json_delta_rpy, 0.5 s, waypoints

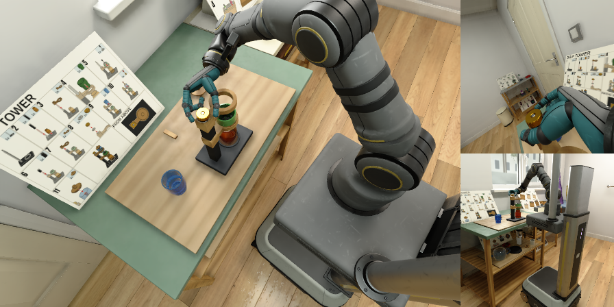R 419 130 1014, -73 59 -34, 62 78 0, 26, tips 12 12 105, 13 67 105, 5 36 62. Base. Camera 137 320 1486, 33 -29 -90, -77 -64 -8

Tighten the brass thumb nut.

{"arm": {"position": {"x": -3.4, "y": 3.1, "z": -0.8}, "grip": 0.15, "thumb": {"thumb_x": 0.1, "thumb_y": 10.3, "thumb_z": 0.0}, "index": {"index_x": -0.3, "index_y": -10.6, "index_z": 0.0}, "middle": {"middle_x": 0.0, "middle_y": 0.5, "middle_z": -0.2}}, "base": {"forward": 0.0, "left": 0.2, "turn_left": 0.0}}
